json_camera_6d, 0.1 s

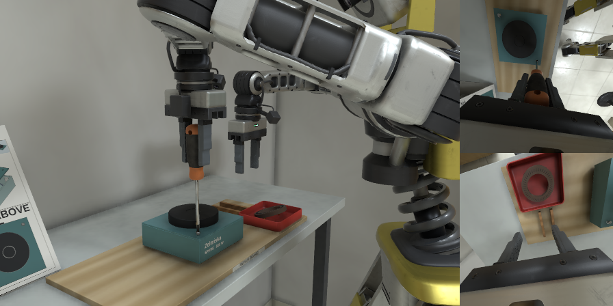R 44 33 1045, -1 98 20, -56 16 -81, 60. L -62 7 743, 0 98 19, 75 13 -65, 33. Base. Camera 368, 0 -98 -19
{"right": {"position": [0.044, 0.033, 1.045], "rotation": [0.826, 0.119, -0.551, -0.564, 0.161, -0.810], "gripper": 0.060}, "left": {"position": [-0.062, 0.007, 0.743], "rotation": [0.660, -0.147, 0.736, 0.751, 0.127, -0.648], "gripper": 0.033}, "base": [0.000, 0.000, 0.000]}

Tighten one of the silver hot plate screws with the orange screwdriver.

{"right": {"position": [0.044, 0.033, 1.046], "rotation": [0.826, 0.119, -0.551, -0.564, 0.161, -0.810], "gripper": 0.060}, "left": {"position": [-0.062, 0.011, 0.744], "rotation": [0.653, -0.147, 0.743, 0.758, 0.124, -0.641], "gripper": 0.023}, "base": [0.000, 0.000, 0.000]}
